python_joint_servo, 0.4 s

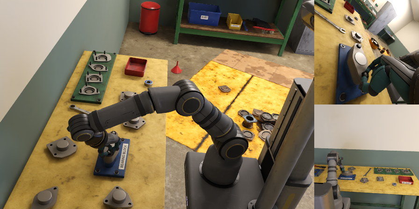R joints -13 38 5 73 -21 104 154, 459 48 65, -2 -3 -100, -70 -71 3, 5, tips 14 26 90, 15 51 92, 5 37 55. Torso joints 469. Base. Camera 355 809 836, -4 -81 -58, -99 -3 11
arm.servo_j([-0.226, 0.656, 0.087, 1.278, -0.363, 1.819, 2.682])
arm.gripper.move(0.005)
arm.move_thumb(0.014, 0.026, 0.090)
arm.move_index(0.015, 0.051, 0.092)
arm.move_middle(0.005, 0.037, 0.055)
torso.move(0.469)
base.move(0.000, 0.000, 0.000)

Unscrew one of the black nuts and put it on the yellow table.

arm.servo_j([-0.256, 0.448, 0.147, 1.606, -0.629, 1.518, 2.293])
arm.gripper.move(0.000)
arm.move_thumb(0.016, 0.046, 0.079)
arm.move_index(0.019, 0.032, 0.078)
arm.move_middle(0.005, 0.038, 0.053)
